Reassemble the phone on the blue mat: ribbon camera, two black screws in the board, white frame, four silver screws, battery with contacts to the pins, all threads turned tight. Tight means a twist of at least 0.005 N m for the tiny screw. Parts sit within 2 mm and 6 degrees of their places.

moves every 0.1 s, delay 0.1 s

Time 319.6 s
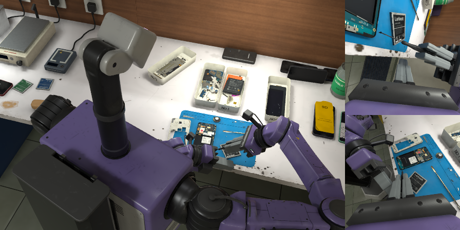C549 R543775457435571528539500592007e590718360 L546784445588547507547412495000e419780459

R500501500
R499502501
R499503501
R499503501
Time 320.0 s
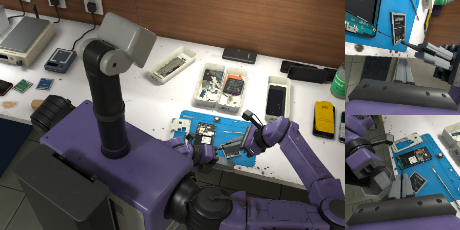C549 R543775457435571528539500592007e590718360 L546784445588547507547412495000e419780459

R500503500
hold
R500502500
hold
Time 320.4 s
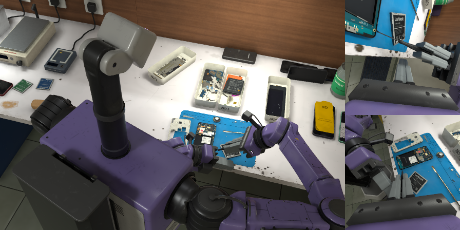C549 R542776457435571528539500592007e590718361 L546784445588547507547412495000e419780459

hold
hold
R499500500
hold
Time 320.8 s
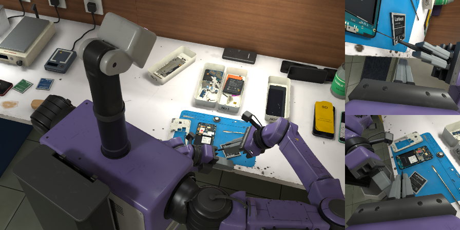C549 R542776457435571528539500592007e590718361 L546784445588547507547412495000e419780459

hold
R499500501
hold
R499500501
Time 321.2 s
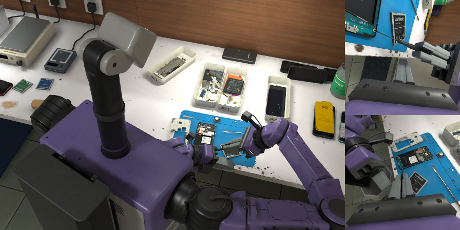C549 R542776457435571528539500592007e590718361 L546784445588547507547412495000e419780459

hold
hold
hold
R500498500
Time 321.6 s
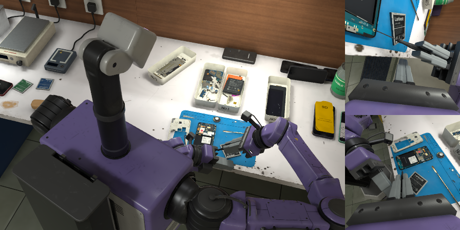C549 R542776457435571528539500592007e590718361 L546784445588547507547412495000e419780459

R500497500
R501496499
R501497499
R502498499
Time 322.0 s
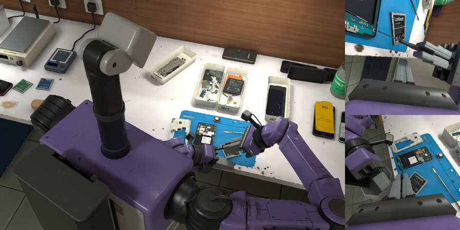C549 R542775457435571528539500592007e590718361 L546784445588547507547412495000e419780459

hold
R501499500
hold
hold
R496497501506490490500
